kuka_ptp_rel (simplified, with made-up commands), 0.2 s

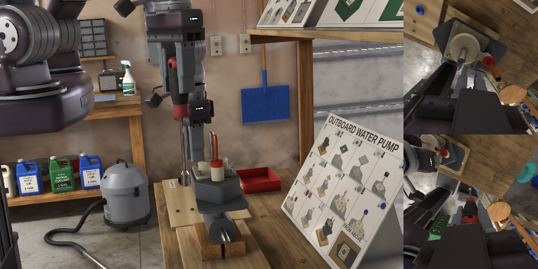R joints 23 -1 22 116 0 44 -58, 331 -306 432, -1 0 -100, 58 -82 -1, 32. L joints -46 42 22 83 0 32 62, 367 -133 257, 0 0 -100, 26 -96 1, 19. Torso joints 992. Base. Camera 267 -1110 533, 12 97 -23, 99 -14 -7

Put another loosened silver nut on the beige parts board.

R: PTP_REL {A1 0.06, A2 0.08, A3 -0.01, A4 -0.08, A5 0.01, A6 0.01, A7 -0.07}
R: GRIP(22.7)
L: PTP_REL {A1 0.02, A2 1.67, A3 0.18, A4 -1.11, A5 -0.01, A6 -0.72, A7 -0.01}
